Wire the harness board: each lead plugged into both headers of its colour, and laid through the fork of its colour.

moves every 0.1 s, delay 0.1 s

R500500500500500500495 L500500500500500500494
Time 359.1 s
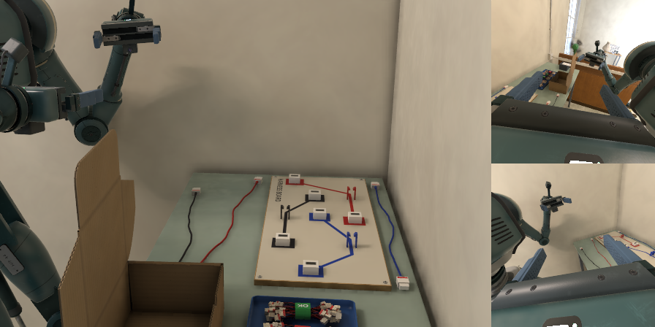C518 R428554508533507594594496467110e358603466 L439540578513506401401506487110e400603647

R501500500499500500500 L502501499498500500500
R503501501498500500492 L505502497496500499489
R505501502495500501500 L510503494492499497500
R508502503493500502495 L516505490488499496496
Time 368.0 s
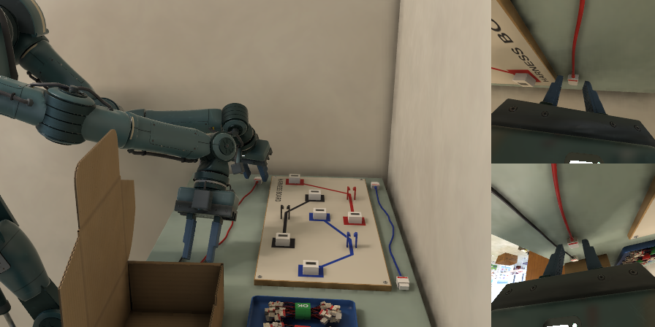C518 R479634515487582444597500477034e425563510 L508633631525582552410500544039e419587604

R499506497 L501506503
R500503499 L501503502
hold
hold
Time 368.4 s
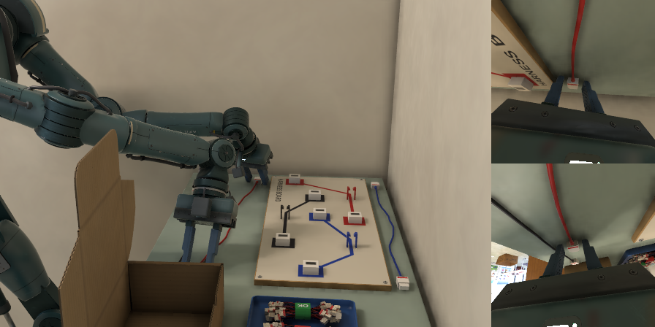C518 R478636513487582444597500477034e424564510 L509636632525582552410500544036e420587606

R500500500500500500465 L500499500500500500464
hold
hold
hold
hold
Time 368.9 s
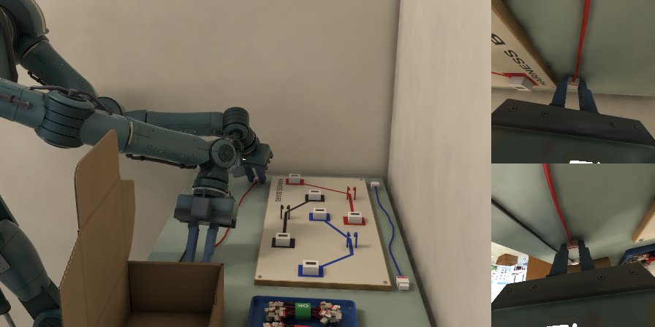C518 R478636513487582444597500477019e424565510 L509636632525582552410500544020e420587606

hold
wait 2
R500498500 L500497499
R500496500 L500494499
R501492501 L500489498499499499500
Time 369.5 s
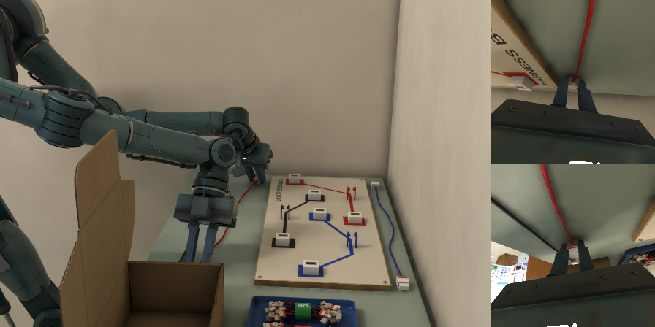C518 R478636513487582444597500477019e424564509 L509635631525582552410500544019e420587606

R501489501 L499486496499498497500
R500485502 L498483493498495494500
R500481501501500500500 L497483490497492491500
R501477501501500501500 L496485488495489487500e488509490
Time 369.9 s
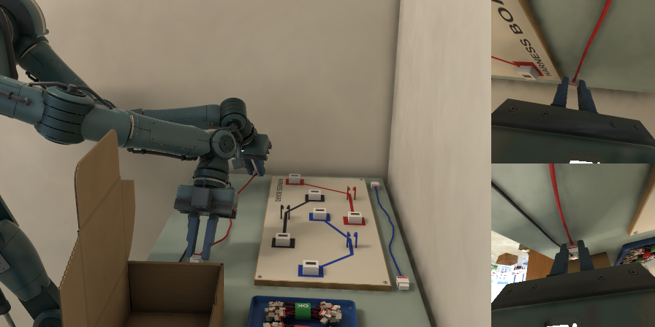C518 R479631514487582444597500477019e425562507 L508629629528582551408507540019e418588603

R501474500501499502500 L495489486494486484500e485513493
R501472500502499502500 L495492485493484482500e483514497
R501471500503499502500 L495493483493484480500e484514501
R502470500503499501500 L494494483492483480500e484514503
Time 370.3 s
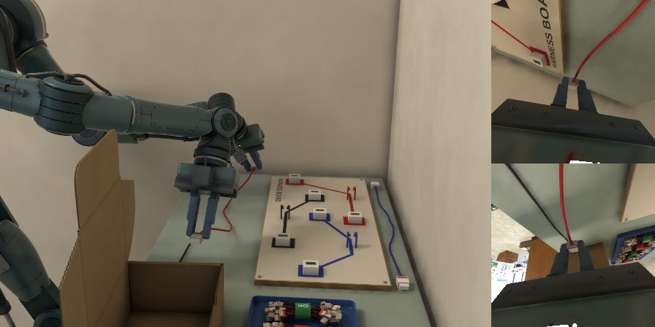C518 R479620514486583446598503478019e427557503 L506624623537579550407532519019e413592600

R502471501502498500500 L494495484492483481500e485512500
R504472501502496497500 L494495484491482481500e487510499
R505474503502494495500 L493495483490482482500e489508502
R506476504502493492500e500480483 L492496483489481483500e491507502
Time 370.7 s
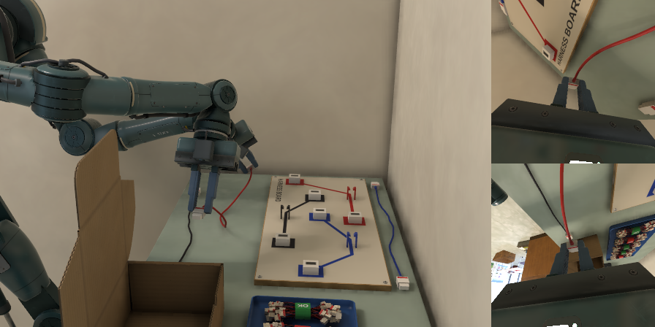C518 R480608514490585448598501482019e427551497 L504622616546573551418557491019e407597600

R508477506502493489500e499480483 L492497484488481483500e492505500
R508479506502492488500 L492497484488481484500e493504498
R508479507502492488500 L492496484488481485500e494503498
R507478507502493489500 L492495484487481485500e496503500
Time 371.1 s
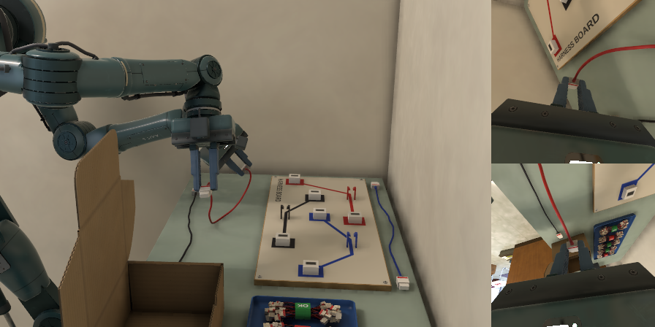C518 R483599517508587451599487494019e427543490 L500620609549571551440570460019e403600600

R507477506503494491500 L492495485487481485500e496503502
R504475503 L492495486488481485500e496502500
R501474501502501499500 L491493486488480485500e497501498
R497472500502504504500e500478503 L491491486487480485500e498500497
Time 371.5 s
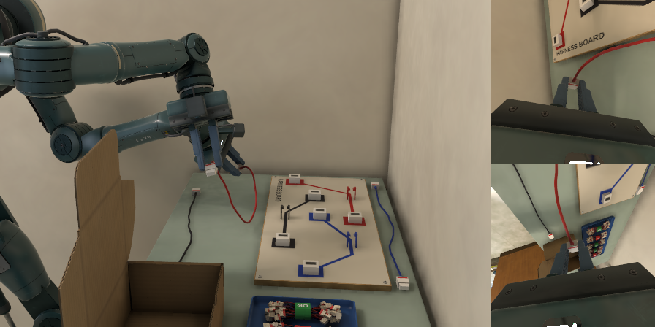C518 R485589519521587454597477500019e426538486 L496618603550570551470570435019e402601600

R494472499503507508500e501471507 L492491487487480485500e499499498
R493469498503508510500e500467511 L492491487487481486500e500499497
R492472498503509511500e500471513 L492492488488482487500e501499498
R493475498502508509500e499476513 L493493489490484489500e500499496
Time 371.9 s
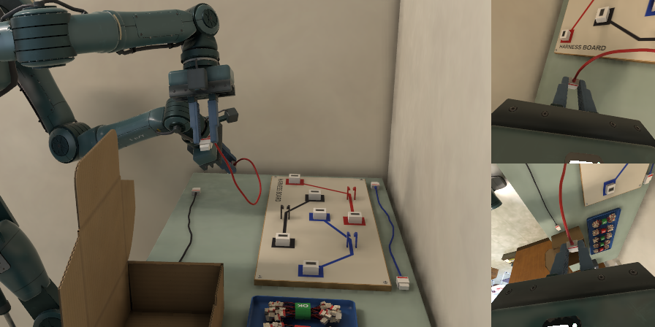C518 R483577518506590456599488489019e426528488 L493614598550569552505558419019e401601599

R495480498501506507500e499482511 L495494492492487491500e498498494
R497486498501504505500e499488508 L497496494494491493500
R498491499501503504500e499491506 L498497496496494496500
L499499498499497498500
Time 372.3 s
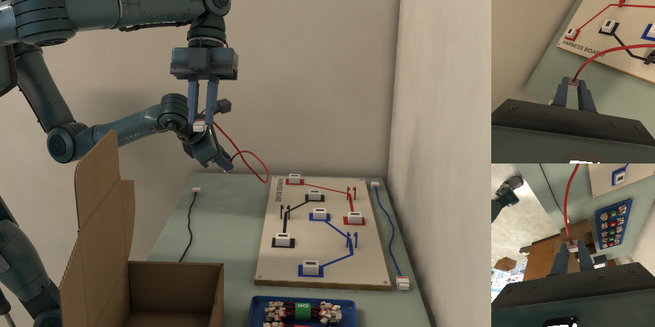C518 R481569517494591458598498480019e426520493 L491612594549569553525547415019e401600597

hold
R500501500
hold
hold
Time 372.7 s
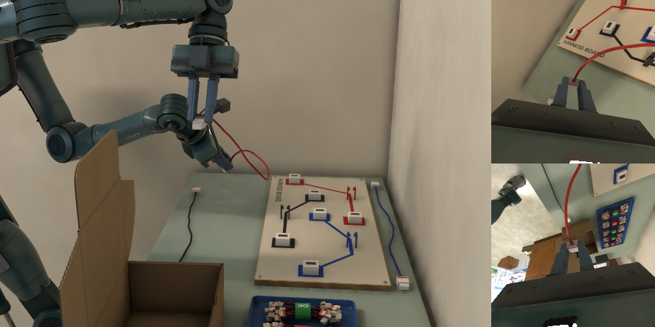C518 R481569517492591458598499479019e426518494 L491612594549569554527546416019e400600596

hold
hold
Le505502510
Le509502517
hold
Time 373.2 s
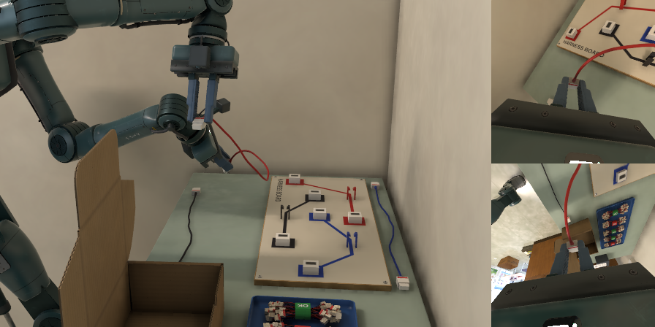C518 R481569517492591458598499479019e426519494 L491612594549568554527547416019e401600598

L500500501499500500500e503500507
hold
hold
hold
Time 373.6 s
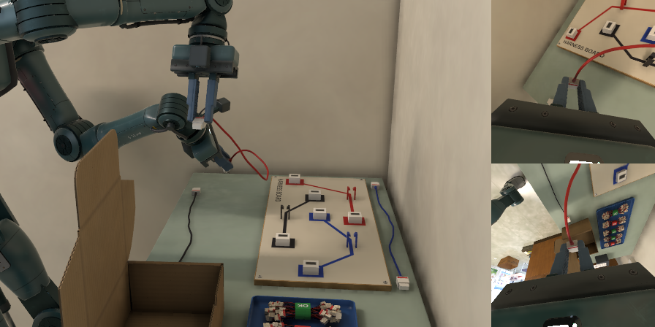C518 R481569517492591458598499479019e426518494 L491612594549569553527546415019e403600602

B502500502
B511500508
L500500500 B524501518
B539502528
B551503537
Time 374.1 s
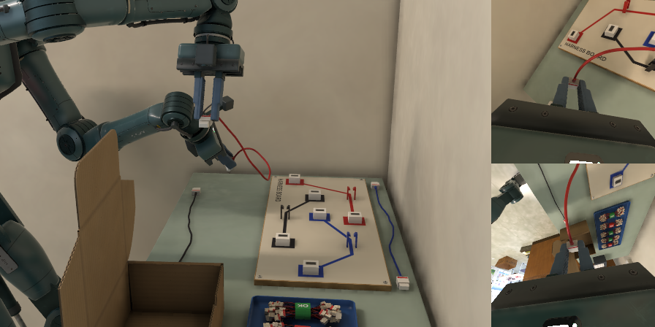C518 R486568520494591458598498482019e432519495 L494611597549569554529546416019e406600603

B558503543
B562504547
B563504547
B560504545
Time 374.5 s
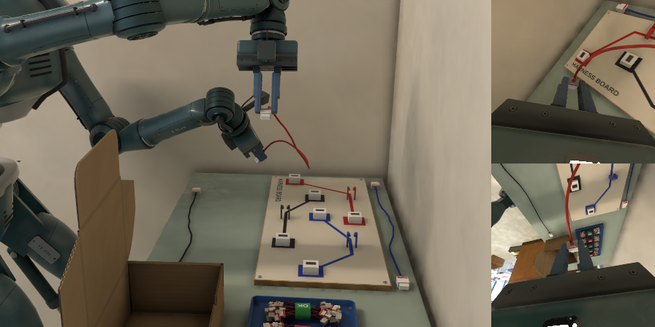C518 R514569536498591458600499493019e463519506 L513612614541569560539546420019e425600609

B552503539
B542502532
B530501523
B516501512
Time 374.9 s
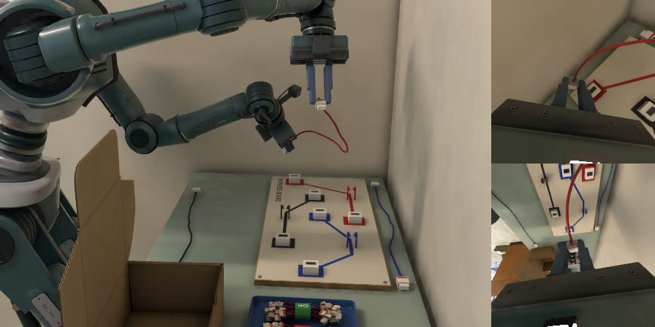C518 R540569556503590457600499505019e492519519 L529612633534569564548546425019e442600618

hold
hold
hold
hold
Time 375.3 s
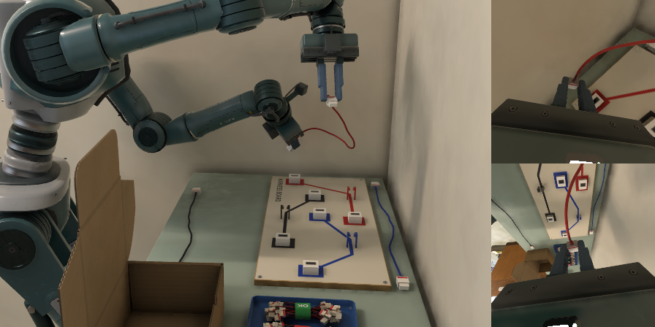C518 R543568560504590458600499507019e497519522 L531611637533569565550546426019e445600620

hold
hold
hold
hold
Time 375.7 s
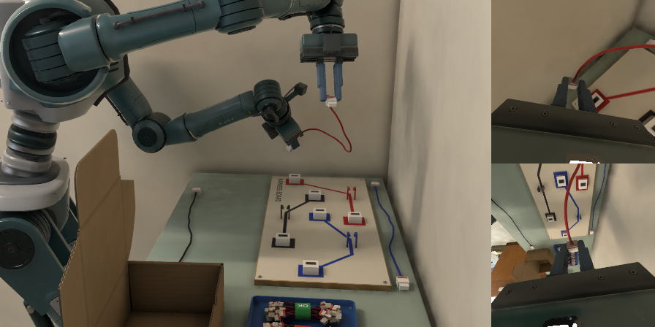C518 R543569560504591458600499507019e497519522 L531612637533569565549546426019e445600620

hold
R501503500502500500500 L500500499500499499500
R502506499505501500500e500499492 L500501499500497498500
R505511498510501500500e500498484 L500502498501495496500
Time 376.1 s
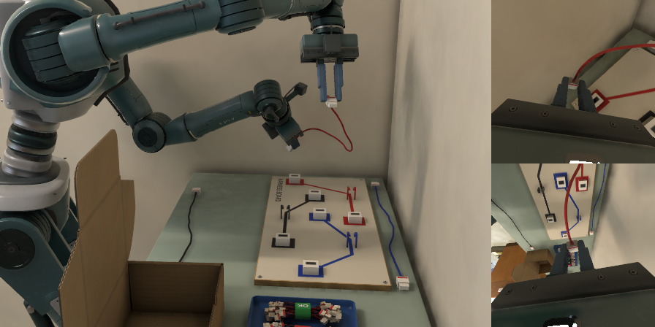C518 R544569560504591459600498507019e497519522 L531612637533569565551545427019e445600620

R507516498514501500500e501502478 L500503497502493493500
R509522498519502500500 L500503496502490491500
R510526498523502500500 L500504496501488490500
R512528499525502499500e501526461 L500503496501487489500
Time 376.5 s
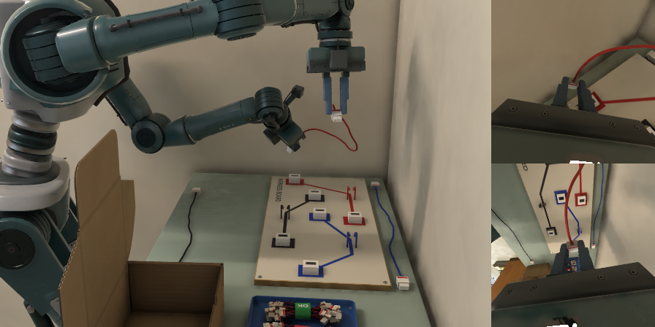C518 R547577559503598480600498504019e497520513 L531613636531564570563541434019e445600618

R513528501525503499500e498530463 L499503498501486489500
R513528504525503500500 L499502499501486489500
R513527506526502500500 L499501500500486489500
R513527507526502499500 L499500499499486490500
